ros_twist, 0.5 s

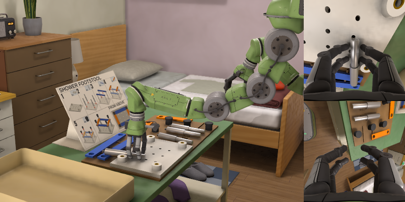R 468 -77 205, 40 13 -91, 89 18 42, 32, tips 18 -24 147, 18 24 146, -18 24 146, -18 -24 146. L 510 482 46, 1 0 -100, -53 85 0, 26, tips 18 21 147, 18 -21 146, -18 -21 146, -18 21 147. Base. Camera -691 1517 741, 70 -65 -29, -68 -73 1

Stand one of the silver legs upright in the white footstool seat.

right_twist: {linear: {x: 0.000, y: 0.000, z: 0.000}, angular: {x: 0.00, y: 0.00, z: 0.00}}
right_gripper: {position: 0.032}
right_thumb: {thumb_x: 0.000, thumb_y: 0.000, thumb_z: 0.000}
right_index: {index_x: 0.000, index_y: 0.000, index_z: 0.000}
right_middle: {middle_x: 0.000, middle_y: 0.000, middle_z: 0.000}
right_ring: {ring_x: 0.000, ring_y: 0.000, ring_z: 0.000}
left_twist: {linear: {x: 0.000, y: 0.000, z: 0.000}, angular: {x: 0.00, y: 0.00, z: 0.00}}
left_gripper: {position: 0.013}
left_thumb: {thumb_x: 0.000, thumb_y: -0.015, thumb_z: 0.001}
left_index: {index_x: 0.000, index_y: 0.012, index_z: 0.000}
left_middle: {middle_x: 0.000, middle_y: 0.012, middle_z: 0.000}
left_ring: {ring_x: 0.000, ring_y: -0.014, ring_z: 0.000}
cmd_vel: {linear: {x: 0.000, y: 0.000}, angular: {z: 0.000}}
